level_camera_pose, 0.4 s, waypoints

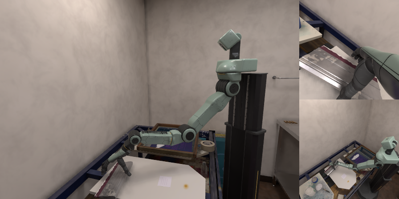R -232 636 893, 0 99 -12, -98 2 17, 115, tips 20 -29 138, 27 141 139, 5 141 140, -16 140 137. Camera 671, -1 19 98, 100 4 0
R442659473500599488402502517115t500500500i500500500m500500500r500500500

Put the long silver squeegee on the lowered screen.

R438663474500599488402502518115i500495503m500496503r500496503
